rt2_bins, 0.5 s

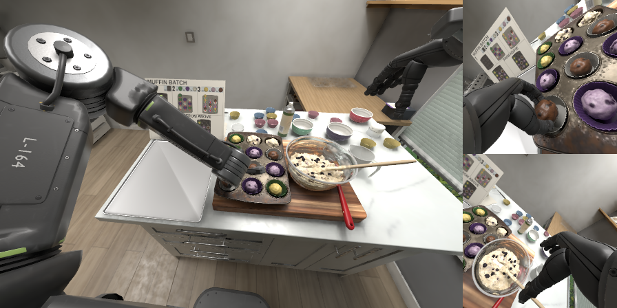R 477 -278 1292, 0 0 -100, 100 0 0, 81, tips 13 -10 103, 18 89 104, 3 90 105, -11 90 102, -24 88 86. L 452 55 1004, 0 0 -100, -93 -38 0, 37, tips 13 -13 104, 20 -63 106, 5 -62 105, -8 -35 48, -18 -34 44. Base. Camera 135 7 1439, 71 8 -70, 11 -99 0

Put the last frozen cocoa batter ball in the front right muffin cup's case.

0 128 128 128 128 128 128 0 128 128 128 128 128 128 128 128 128 128 128 128 128 128 128 129 128 129 128 128 128 111 127 137 128 128 121 128 128 121 128 128 128 128 128 128 128 128 128 128
